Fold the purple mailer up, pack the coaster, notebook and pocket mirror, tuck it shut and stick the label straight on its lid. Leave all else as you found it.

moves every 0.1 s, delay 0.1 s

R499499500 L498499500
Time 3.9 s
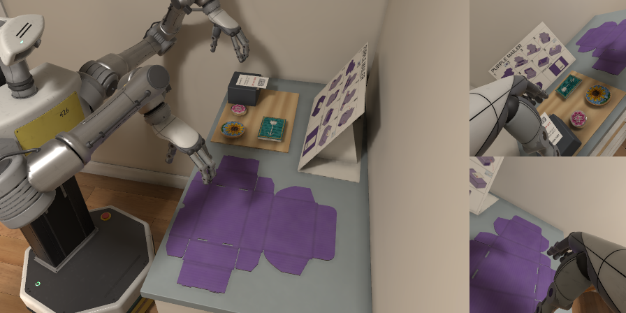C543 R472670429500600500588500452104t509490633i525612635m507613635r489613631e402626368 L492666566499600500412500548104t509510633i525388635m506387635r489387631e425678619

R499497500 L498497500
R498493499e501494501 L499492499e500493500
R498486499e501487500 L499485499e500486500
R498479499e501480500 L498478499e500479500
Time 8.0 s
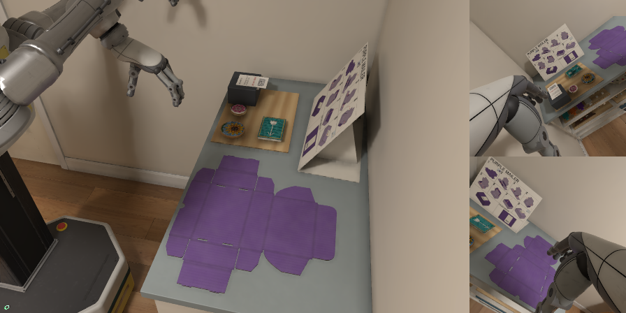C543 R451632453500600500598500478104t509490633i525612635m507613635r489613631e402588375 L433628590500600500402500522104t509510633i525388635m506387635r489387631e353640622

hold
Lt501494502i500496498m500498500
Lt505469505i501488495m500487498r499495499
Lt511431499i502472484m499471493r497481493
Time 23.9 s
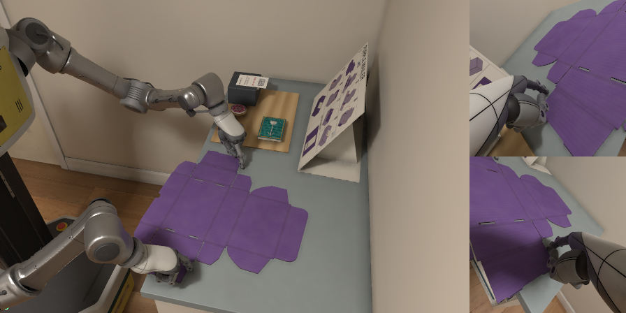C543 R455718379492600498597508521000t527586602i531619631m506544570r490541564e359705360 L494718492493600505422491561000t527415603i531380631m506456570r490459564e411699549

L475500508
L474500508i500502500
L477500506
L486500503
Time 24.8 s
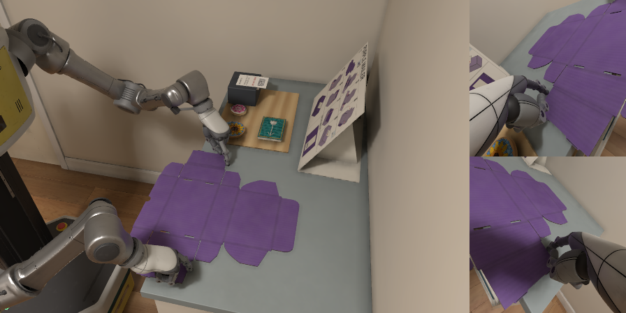C543 R455718379492600498597508521000t527586602i531619631m506544570r490541564e359705360 L482718496493600505421491561000t527415603i531382631m506456570r490459564e403704554

R510479500501499498500 L500478495499500499500
R518483498503495494500i500500499 L491482481496500495500i500499500e499505488
R525496496505492489500i500502499 L479495466493500491500
R528504494506490486500 L471505456492500489500
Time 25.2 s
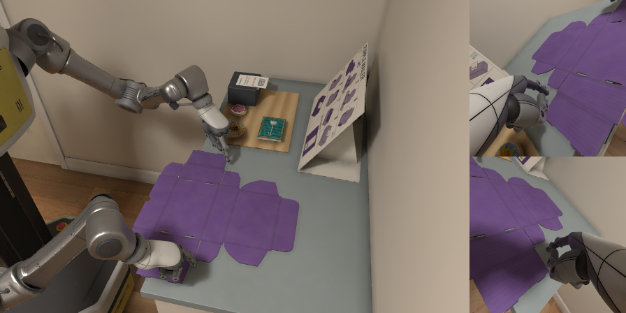C543 R460713379495600500597504524000t527586602i531616632m506544570r490541564e362702360 L482712493496600503421495561000t527415603i531383631m506456570r490459564e404704553

R529506494507489485500 L469508453491500488500
R530507494507489484500 L469510453490500488500
R531508494507489484500 L469510453490500488500
R531508494507490484500 L469510453490500487500
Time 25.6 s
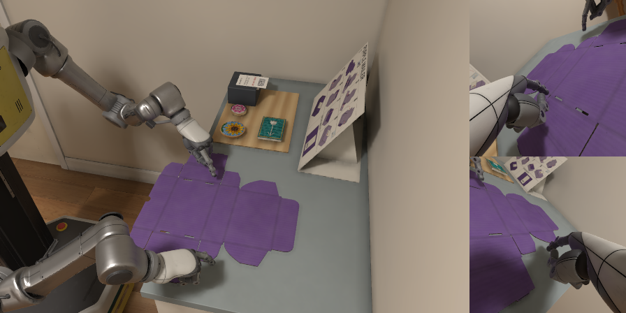C543 R473715377513599510591484538000t527586602i531619631m506544570r490541564e363702360 L471715474512599491422515561000t527415603i531382631m506456570r490459564e391715545

R531508494507490484500 L469510454490501487500
R530508494506490484500 L472510459491501489500e466515486
R529507494506490485500 L476508465492500491500e475509492
R523506496505492488500 L483506476495500493500e484505497
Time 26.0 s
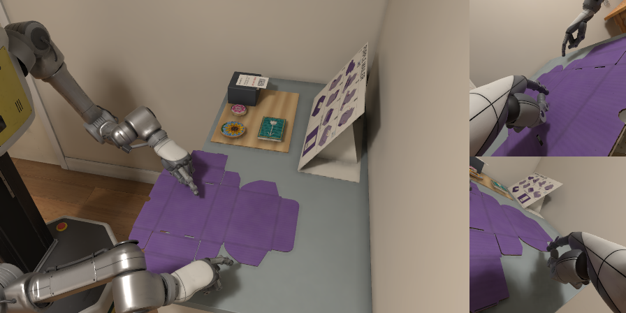C543 R486718375531592522579462548000t527586602i531619631m506544570r490541564e368699360 L460719455528594478426535558000t527415603i531382631m506456570r490459564e375723536

R516503498503495491500 L489504485496500495500e491503499
R507501500 L494502493
hold
hold
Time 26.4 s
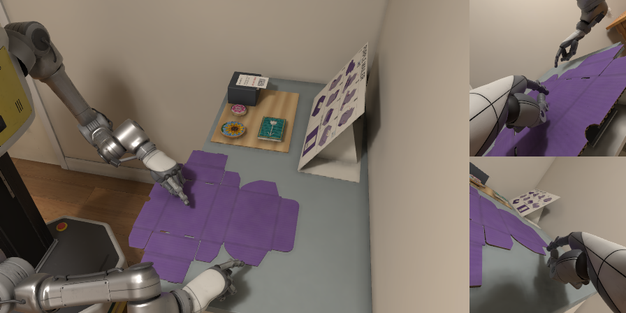C543 R494721373540587530569450552000t527586602i531619631m506544570r490541564e373696362 L455721447535590473429544555000t527415603i531382631m506456570r490459564e370725535

L499499501500501500500
hold
hold
hold
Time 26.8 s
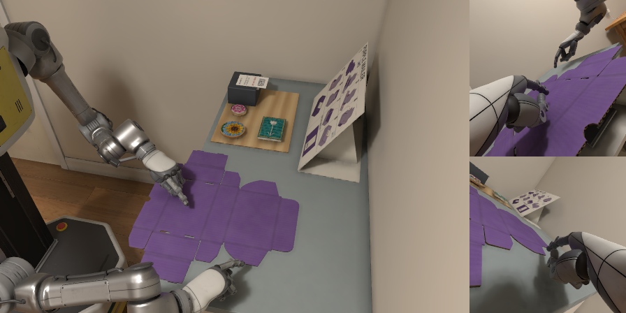C543 R494721373540587530569450552000t527586602i531619631m506544570r490541564e373696362 L455721447535590473429544556000t527415603i531382631m506456570r490459564e370725536

hold
R499498501 L500500501
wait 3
R499506500 L499504501
R499512498501499500500 L499509501
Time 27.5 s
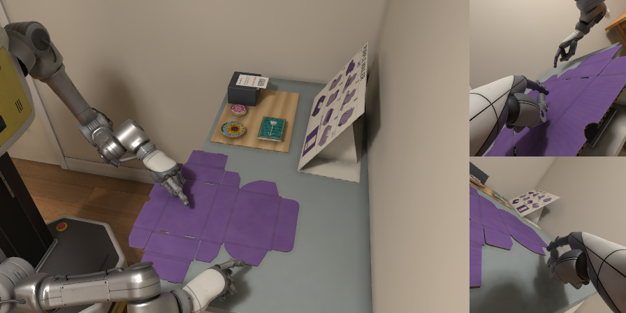C543 R494720374540587530569450552000t527586602i531619631m506544570r490541564e373696362 L455721447534590473429544556000t527415603i531382631m506456570r490459564e371725536

R499510499 L499514501
R500502499500500500500 L500516500500499499500
L500512500498499493500
R499499501500500499500 L500507500497500488500e482503506
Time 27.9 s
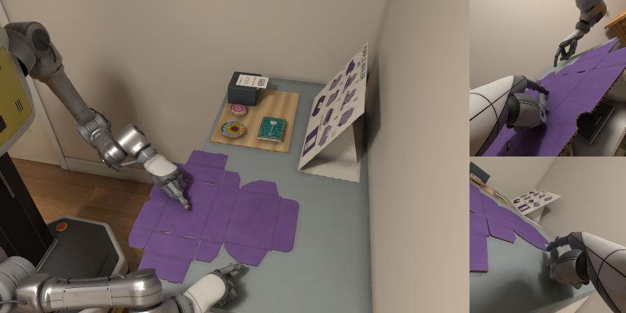C543 R494724373540587531569450552000t527586602i531619631m506544570r490541564e374696362 L455726447535590473429544555000t527415602i531382631m506456570r490459564e368726536

R501501503503500495500 L501507501497500484500e483502510
R503503506506500492500 L502507501496500483500t499503503e483503508
R505502514506500492500 L502507500496500484500e480504501
R506499524504500494500 L502506500497500486500t499504504e478505493
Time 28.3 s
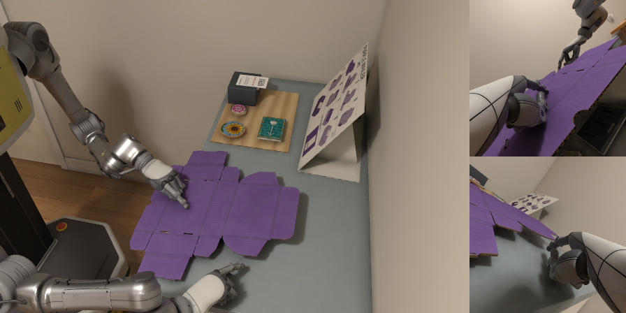C543 R495724374545583534566444550000t527586602i531619631m506544570r490541564e373697364 L456727447552580469440560553000t528413600i531381631m506456569r490459564e360727539

R506496531 L501505500498500491500t499504505
R505496535
R506495535 Lt499505506
R506495533 Li500502500
